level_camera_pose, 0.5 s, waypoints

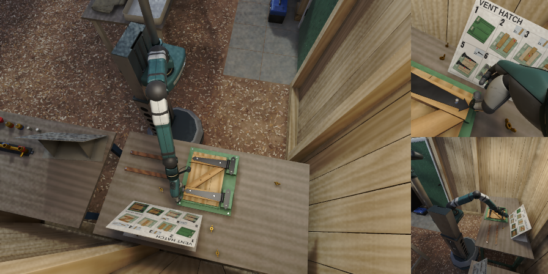R -141 1264 177, 32 94 -14, -27 -5 -96, 11, tips 17 28 107, 17 65 108, 6 43 74. Base. Camera 2198, -1 92 38, 100 1 0
R465816294532594486473495404011t500500500i500500500m500500500 B500500500

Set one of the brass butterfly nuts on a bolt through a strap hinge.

R431830303519598493469500405010t500501500i500499500m500501500
